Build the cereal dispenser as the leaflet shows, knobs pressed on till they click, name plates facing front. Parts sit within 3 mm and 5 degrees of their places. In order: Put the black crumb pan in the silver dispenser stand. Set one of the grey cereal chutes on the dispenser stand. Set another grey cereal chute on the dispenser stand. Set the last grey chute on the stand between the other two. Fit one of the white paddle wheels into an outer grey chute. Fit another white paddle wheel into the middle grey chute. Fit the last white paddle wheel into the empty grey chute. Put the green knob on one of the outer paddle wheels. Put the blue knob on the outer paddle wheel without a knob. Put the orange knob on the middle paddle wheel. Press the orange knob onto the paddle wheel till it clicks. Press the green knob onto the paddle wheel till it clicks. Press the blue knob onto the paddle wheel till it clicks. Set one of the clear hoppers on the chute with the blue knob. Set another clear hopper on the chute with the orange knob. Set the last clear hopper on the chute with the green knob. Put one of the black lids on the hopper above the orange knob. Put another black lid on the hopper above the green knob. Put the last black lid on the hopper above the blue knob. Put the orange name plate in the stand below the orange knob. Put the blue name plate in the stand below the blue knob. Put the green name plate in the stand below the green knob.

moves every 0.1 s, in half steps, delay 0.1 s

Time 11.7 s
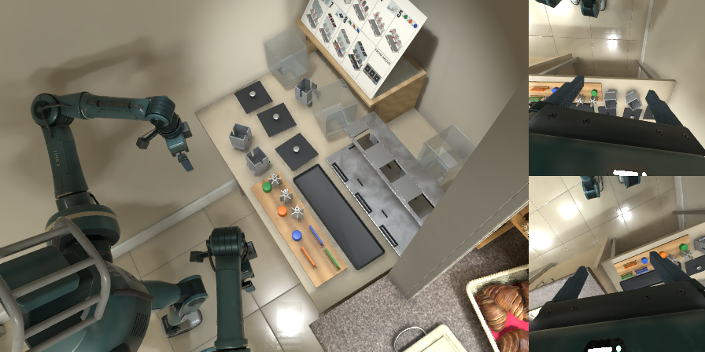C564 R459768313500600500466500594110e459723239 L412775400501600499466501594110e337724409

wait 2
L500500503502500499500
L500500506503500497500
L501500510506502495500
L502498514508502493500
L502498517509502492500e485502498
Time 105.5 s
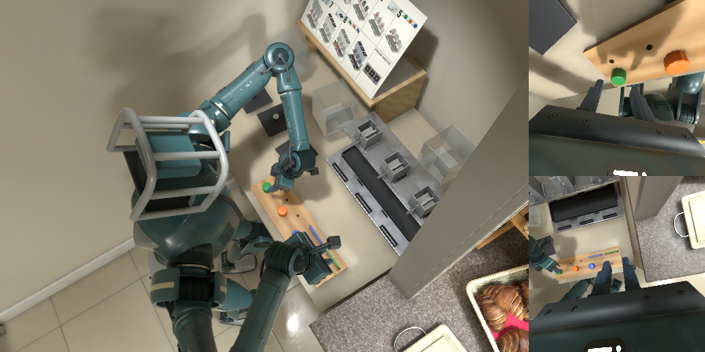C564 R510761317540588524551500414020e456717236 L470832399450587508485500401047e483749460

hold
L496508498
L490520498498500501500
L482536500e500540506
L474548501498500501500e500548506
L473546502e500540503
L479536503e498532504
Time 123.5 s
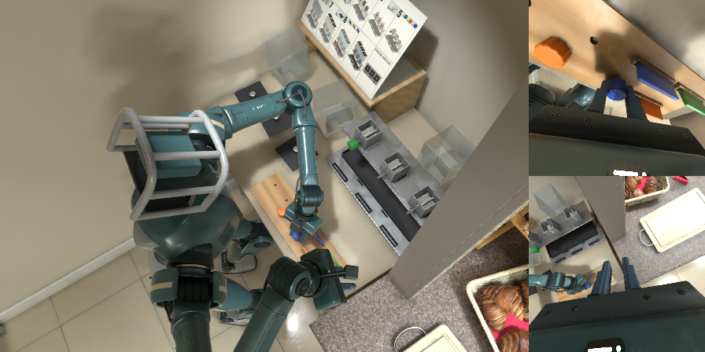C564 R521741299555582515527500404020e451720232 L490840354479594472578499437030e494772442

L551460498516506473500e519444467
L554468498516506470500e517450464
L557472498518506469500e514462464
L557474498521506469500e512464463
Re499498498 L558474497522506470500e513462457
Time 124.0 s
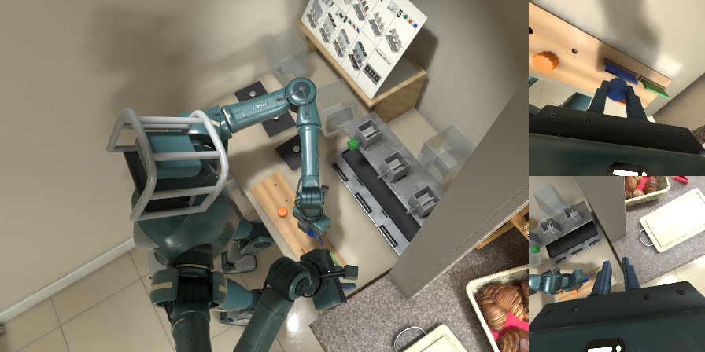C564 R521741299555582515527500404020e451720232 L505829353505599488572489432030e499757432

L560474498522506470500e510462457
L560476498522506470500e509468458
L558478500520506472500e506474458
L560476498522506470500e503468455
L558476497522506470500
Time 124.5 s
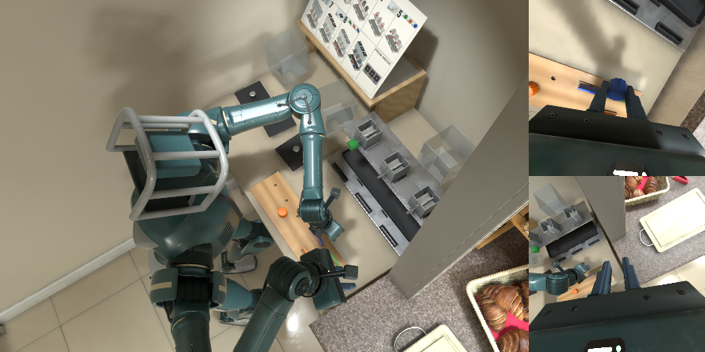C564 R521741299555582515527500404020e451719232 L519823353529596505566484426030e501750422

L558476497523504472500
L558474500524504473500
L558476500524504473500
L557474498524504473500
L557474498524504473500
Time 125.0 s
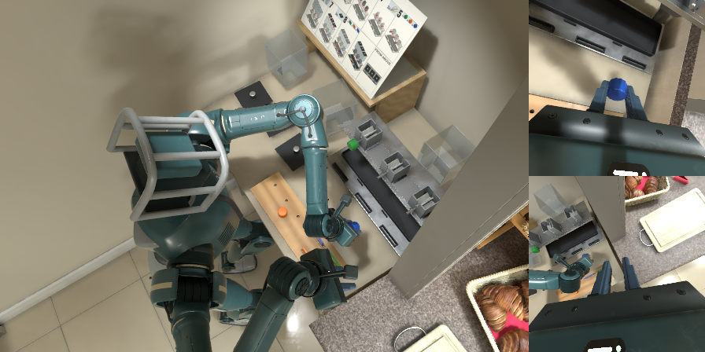C564 R521741299555582515527500404020e451720232 L537816352555580525558486420030e501744407

L558474500524504473500
L557474501524504473500
L555474500526504475500
L557474501527502474500
L558474503526502475500
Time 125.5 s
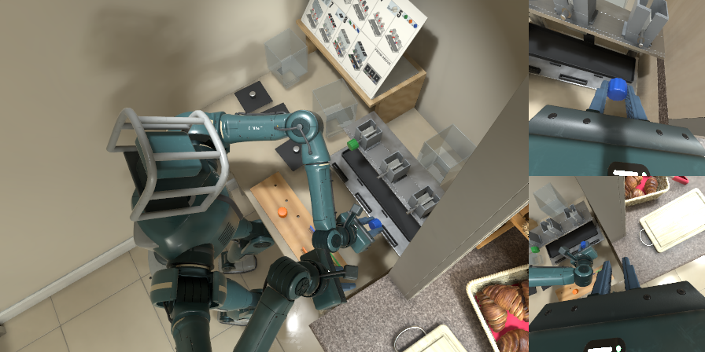C564 R521741299555582515527499404020e451720232 L552809352573556540552493415030e500743394

L556476507526502478500e500526473
L556480509523500480500e504538486
L545488512515500487500e505532496
L532494512e504516505
L516498510e504508505
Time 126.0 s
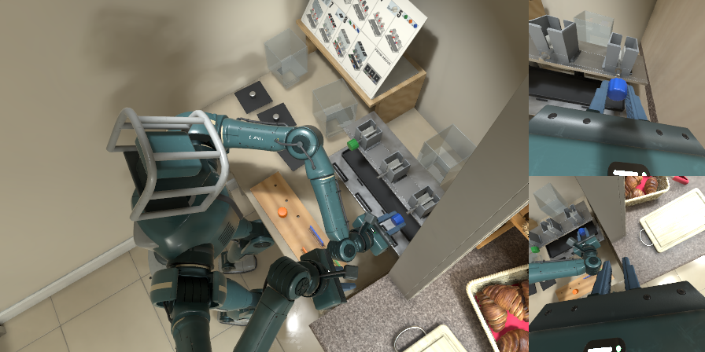C564 R521741299555582515527500404020e451720232 L566805354580535548552500414030e500749390

L505500503
hold
hold
hold
L500502503497500500500
L500504506
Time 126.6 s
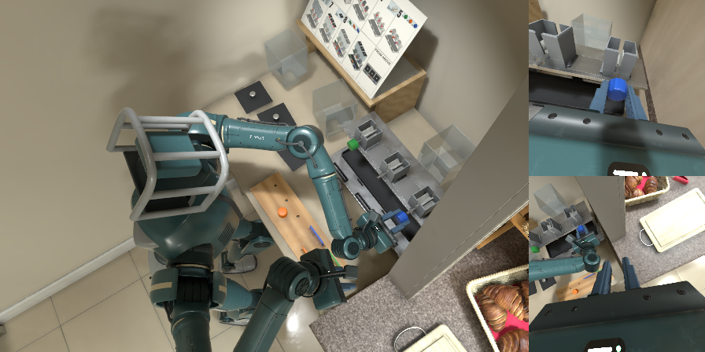C564 R521741299555582515527500404020e451720232 L568804356581535548551499414030e501750392

L502504506497502500500
L507502508
L512500508
L515500508
L512500508
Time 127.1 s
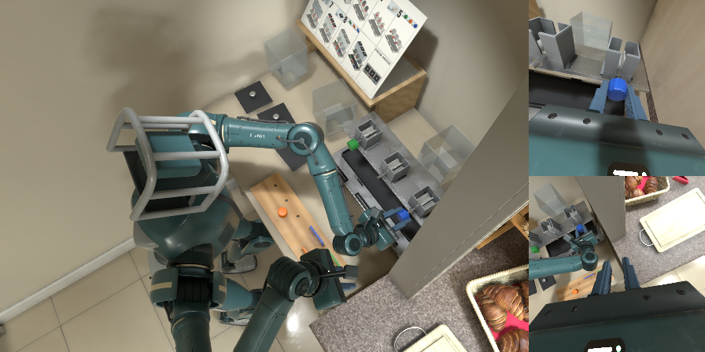C564 R521741299555582515527500404020e451720232 L570805357581536547551498414030e501750394

L508500506
L504500502
hold
hold
hold
L504500502
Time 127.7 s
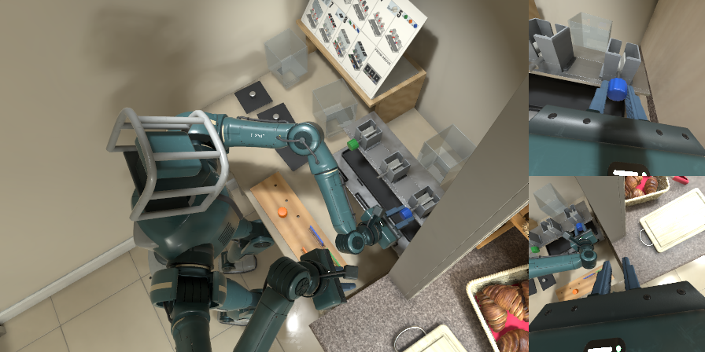C564 R521741299555582515527500404020e451720232 L571805358581536547550498414030e501750394

L508500506
L509500508
L510500505
L505500503
hold
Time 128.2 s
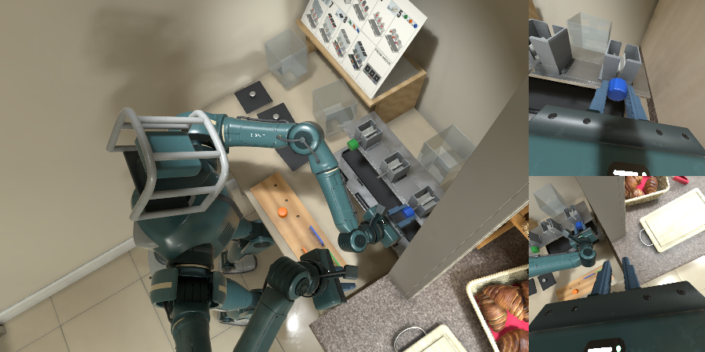C564 R521741299555582515527500404020e451720232 L573805359581536547550498414030e501751394

L501500502
L500500500500500500514
hold
hold
L497500500
hold
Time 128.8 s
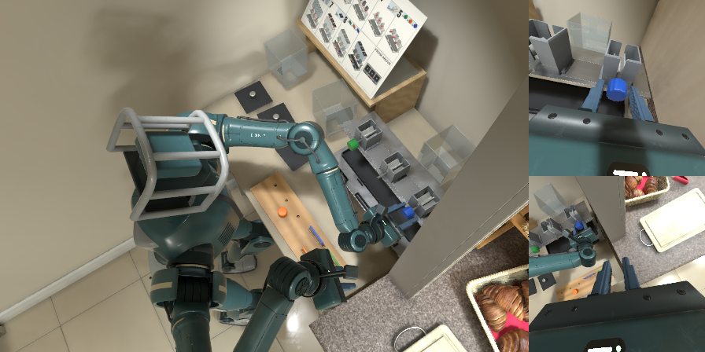C564 R521741299555582515527500404020e451720232 L573805359581536547550498414044e501751395

L500500500
hold
hold
hold
L488498492
L473496484
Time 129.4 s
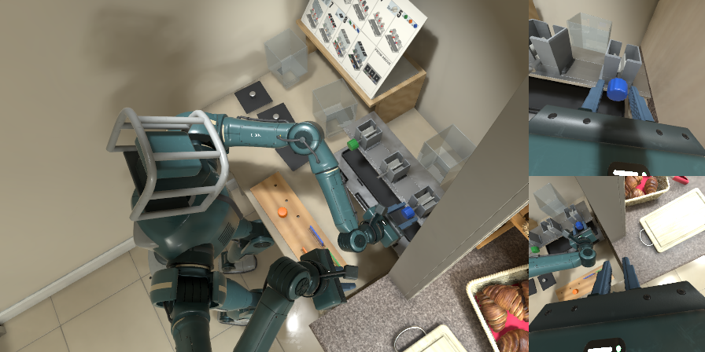C564 R521741299555582515527500404020e451720232 L573805359581536547551498414044e501750394

L454492474
L437492470498498504500
L428500481492498515500
L425510499486500523503
L427516513482500529500
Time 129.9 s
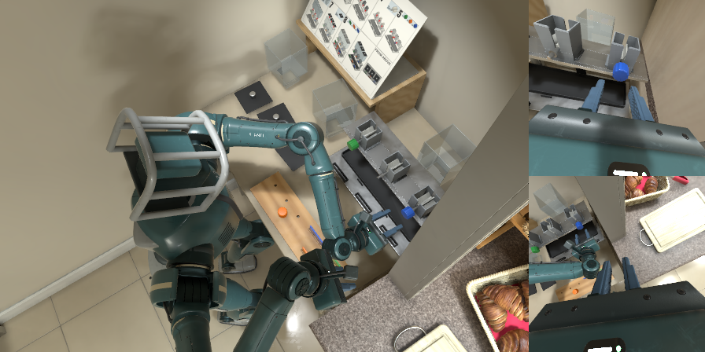C564 R521741299555582515527500404020e451720232 L557804354578543545551498414044e501747396

L431520518481500533500
L433522521481498536500e503492558
L435524522481498536500e502496560
L435524522479500534500e500502561
L433524524481500533500
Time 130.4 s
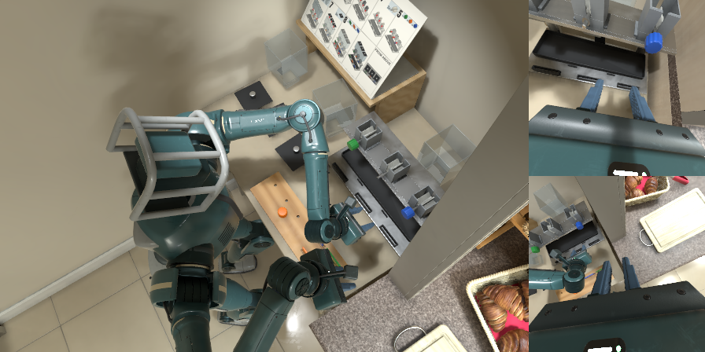C564 R521741299555582515527500404020e451719232 L540809358563569536551499414047e502745409

L434522525481498533500
L434522525482498534500
L434522525482500534500
L433520524481500533500
L433520524479500534500
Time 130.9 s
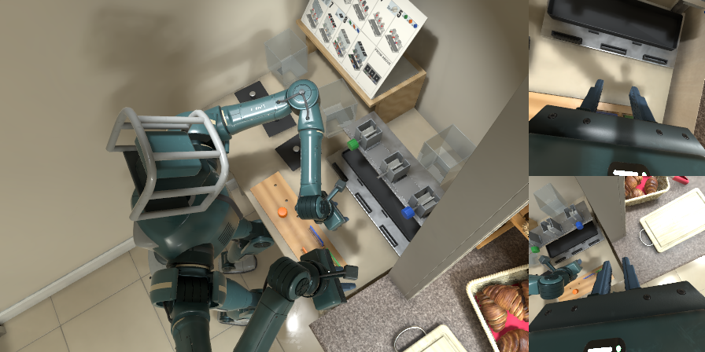C564 R521741299555582515527500404020e451719232 L520815365535591520551499414047e500750430

L433520524479500534500
L433520524482500534500
L433520524482500534500
L435520522481500533500
L435520522481500533500
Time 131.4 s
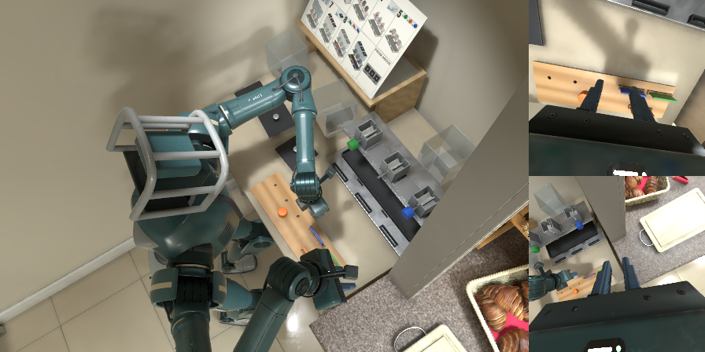C564 R521741299555582515527500404020e451719232 L504820371508600504551499414047e495756443

L435522522482500534500
L435526522482500534500e464524553
L438532523484500530500e463528548
L443536520485500526500
L462536514489500518500
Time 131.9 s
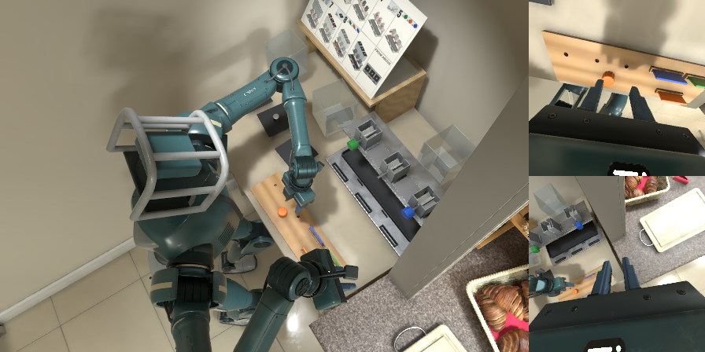C564 R521741299555582515527500404020e451720232 L487826377479597487551500414047e485764458

L482532507
L494518502500500503500
L500506500
hold
hold
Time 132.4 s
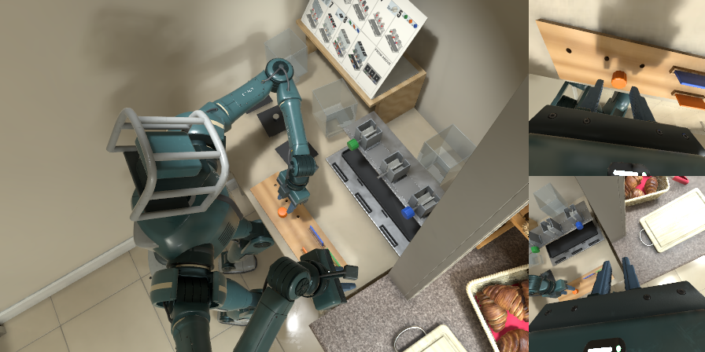C564 R521741299555582515527500404020e451720232 L481833379470594482551500414047e482769461

hold
L500508497
L499518496
L492536491497500500500
L488550489
L488546489
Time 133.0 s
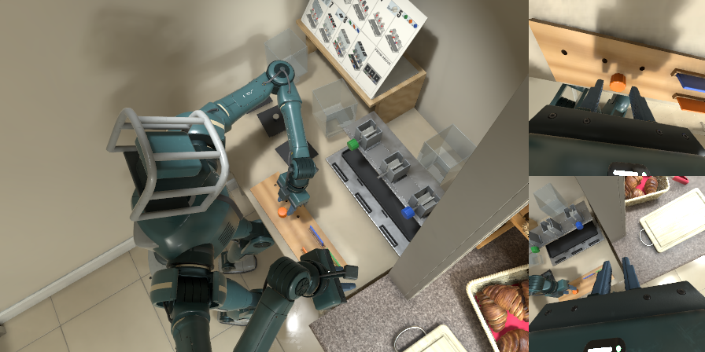C564 R521741299555582515527500404020e451720232 L480838378470594481552499414047e482773460

L491534492
L493520495
L496510498
L497510500498500501460
L497510500498500501460
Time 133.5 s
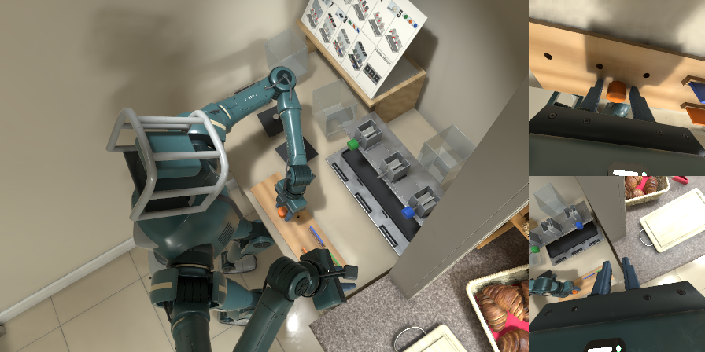C564 R521741299555582515527500404020e451720232 L479844376471594482552499414047e483776459

L497510500498500501460
L499510498500500500465
hold
L497510500
hold
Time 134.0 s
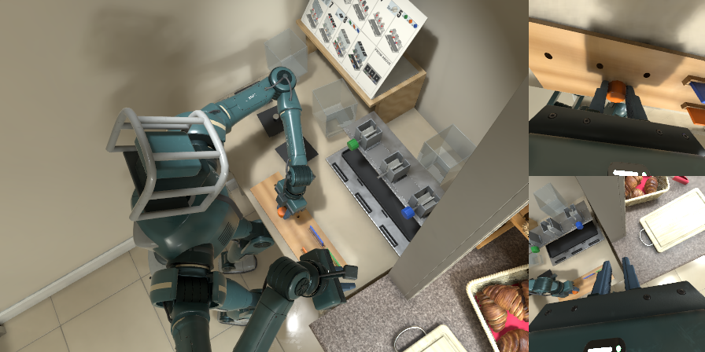C564 R521741299555582515527500404020e451720232 L479844376470594481551499414030e483776459

hold
L497506500
L497498500
L500480500
L508460501502500496500
L527450500508500485500e515460492
L544452502515500474500
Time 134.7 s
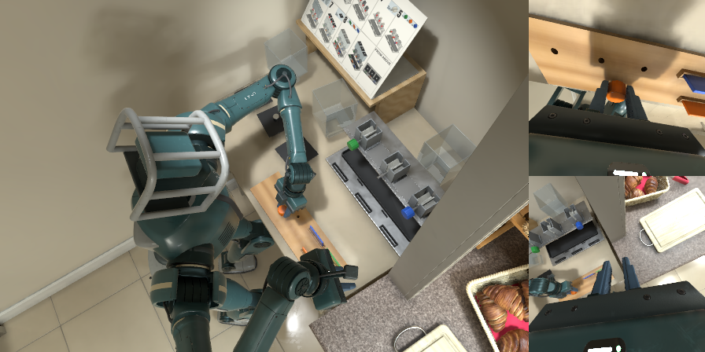C564 R521741299555582515527500404020e451720232 L480838376473595483552499414030e483774459

L552460502518500469500
L555468505519500467500
L556470507519500467500
L556470504519500467500
L558472503519500467500
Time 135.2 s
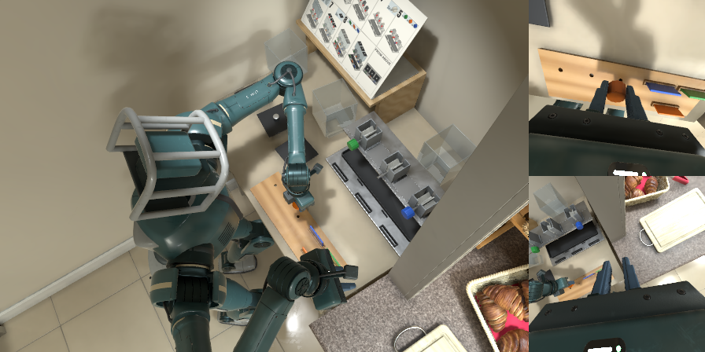C564 R521741299555582515527500404020e451719232 L496828378504600501551499414030e490762451

L559474504522500467500
L561474506522500467500e521466466
L559472504519500467500e518464463
L558472505519500467500
L558472505519500467500
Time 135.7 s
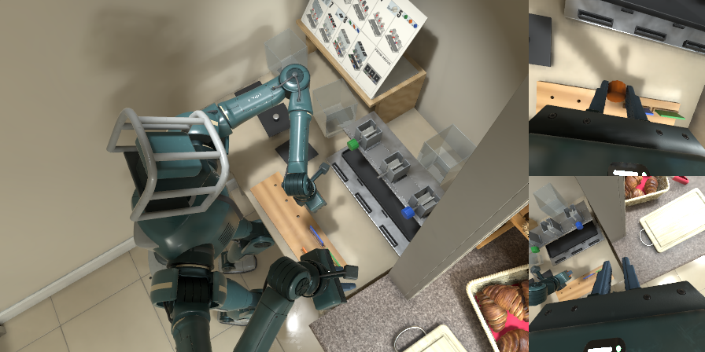C564 R521741299555582515527499404020e451719232 L512820379534592520551499414030e495753441

L558474505519500467500
L559472504519500467500
L558472503519500467500
L558470505521500466500
L558472505521500466500
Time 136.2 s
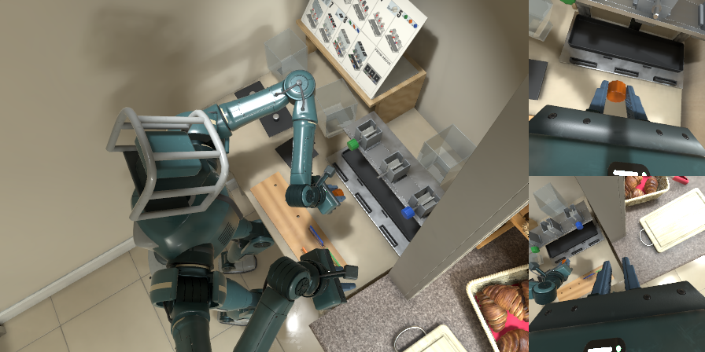C564 R521741299555582515527500404020e451719232 L528813380560572535551500414030e499749432

L556472507519500467500
L558472508519500467500e505482466
L558472508519502467500
L557474511519502470500
L556476512517500474500
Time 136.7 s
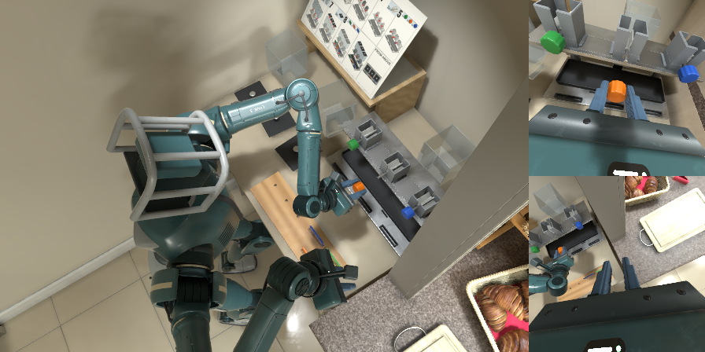C564 R521741299555582515527500404020e451720232 L543805382577544546551500414030e500745423

L546484513511500482500
L532492512505500490500
L516498510
hold
hold
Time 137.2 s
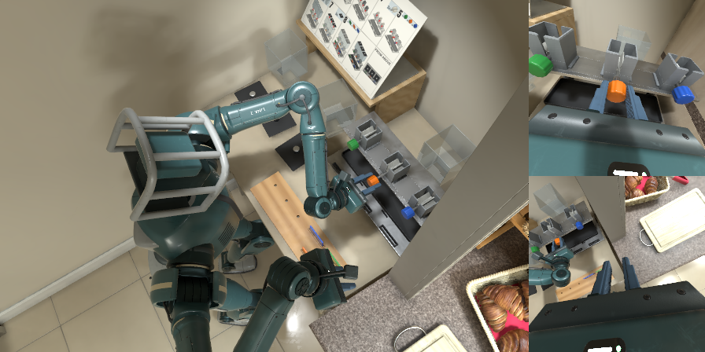C564 R521741299555582515527499404020e451720232 L551803385581534548551500414030e500745422

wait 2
L500502503498500501500
L501502504496500501500
L502500506
L507500505
L512500508
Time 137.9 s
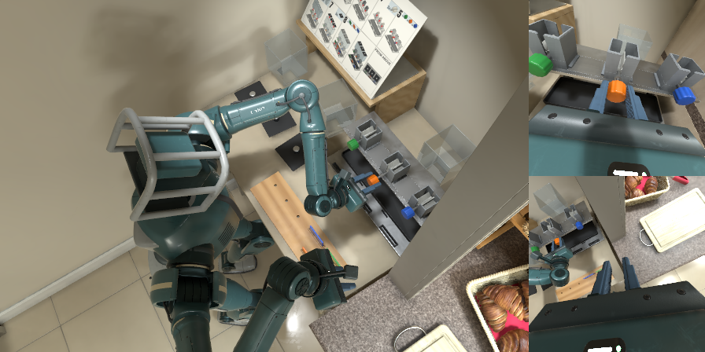C564 R521741299555582515527500404020e451720232 L551803386581536547551498414030e500745424

L514500509
L512500508
L510500505
hold
hold
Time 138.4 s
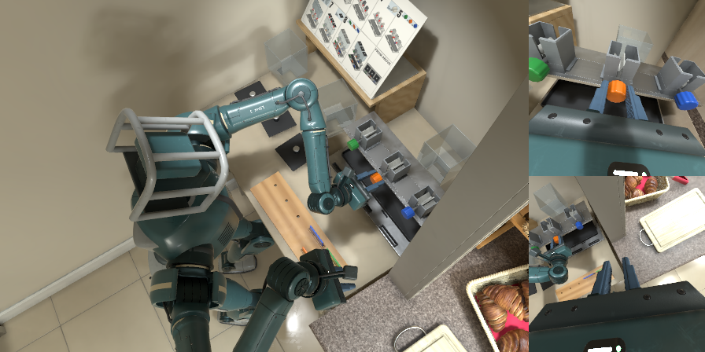C564 R521741299555582515527500404020e451720232 L554803387580536547551499414030e500745425

hold
L503502503
L508502506
L511502506
L511502506
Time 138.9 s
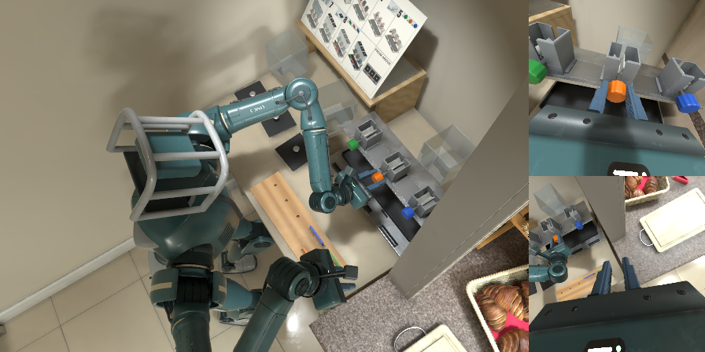C564 R521741299555582515527500404020e451720232 L555803388581536547551498414030e500745426

hold
hold
L501502502
L501502502500500500514
L500502500
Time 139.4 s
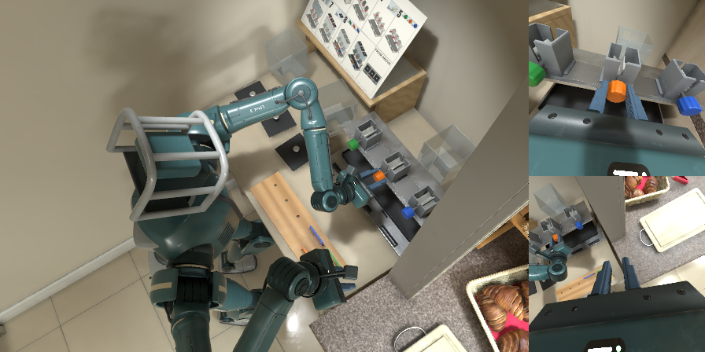C564 R521741299555582515527500404020e451720232 L556803388581536547551498414035e500745426

L500500500
hold
hold
hold
L488498492
L474494485
